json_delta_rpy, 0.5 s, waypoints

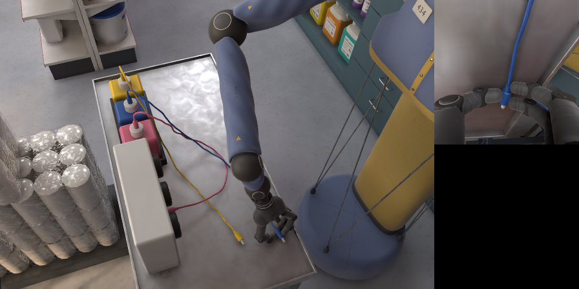R 595 145 8, -25 27 -93, -95 -24 19, 10, tips 0 -18 159, 15 15 161, -15 14 161. Camera 995 572 1275, -22 -54 -81, -92 38 0

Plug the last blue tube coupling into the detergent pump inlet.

{"arm": {"position": {"x": -0.6, "y": 0.2, "z": -2.8}, "rotation": {"roll": 0.0, "pitch": 0.2, "yaw": 0.0}, "grip": 0.00, "thumb": {"thumb_x": 0.0, "thumb_y": 23.5, "thumb_z": -15.8}, "index": {"index_x": 0.0, "index_y": -21.1, "index_z": -11.7}, "middle": {"middle_x": 0.0, "middle_y": -20.7, "middle_z": -12.9}}}
